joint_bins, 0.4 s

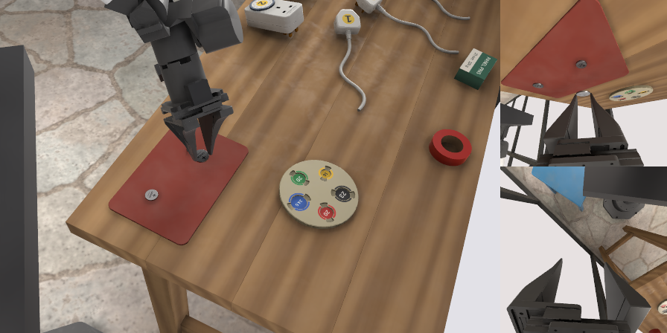R joints -24 5 103 71 90 -24, 288 -418 959, 2 0 -100, -1 100 0, 75. L joints 13 19 117 21 56 -54, 418 146 846, 17 -62 -76, 96 27 0, 23. Camera 337 -310 1447, 20 55 -81, 96 -26 6

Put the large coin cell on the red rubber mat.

128 128 128 128 128 128 255 128 137 134 112 126 128 70
